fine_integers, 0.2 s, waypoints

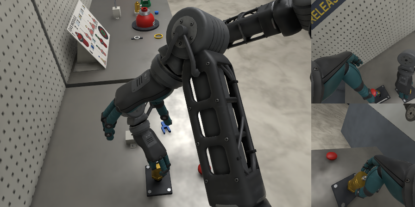R 477 -120 976, 1 1 -100, -52 86 1, 59, tips 15 10 124, 23 84 125, 6 84 125, -10 40 66. L 509 -12 1299, 0 0 -100, -100 0 0, 96, tips 15 12 123, 21 -106 124, 4 -106 125, -13 -107 122. Base. Camera 486 322 1669, -3 -73 -69, -100 8 -5
47712,-11983,97562,-8399,30107,155,5870,1485,1003,12445,2344,8354,12544,602,8392,12547,-995,4019,6584,50856,-1239,129948,-22213,22207,8,9600,1509,1199,12309,2107,-10568,12423,399,-10622,12529,-1252,-10688,12155,0,0,0

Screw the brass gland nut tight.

47609,-11957,97648,-15226,27353,-10,5836,1479,946,12446,2342,8428,12543,603,8378,12547,-993,4018,6593,50860,-1223,129959,-22223,22207,6,9600,1509,1199,12309,2107,-10568,12423,399,-10622,12529,-1252,-10688,12155,0,1,0
